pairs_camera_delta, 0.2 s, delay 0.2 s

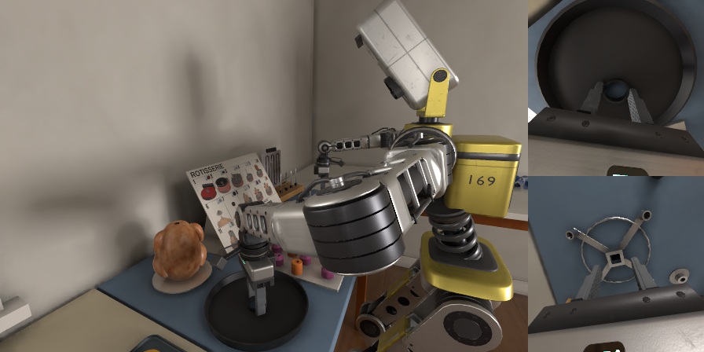R 291 64 1234, 3 97 24, -21 24 -95, 52. L -17 287 577, 3 97 24, -35 -22 91, 44. Base. Camera 435, -3 -97 -24

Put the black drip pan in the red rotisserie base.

L: position x=+10 y=-59 z=+4 rotation rx=-0.2 ry=-6.0 rz=-1.5 grip=-10 | base forward=+0 left=+0 turn_left=+0.0
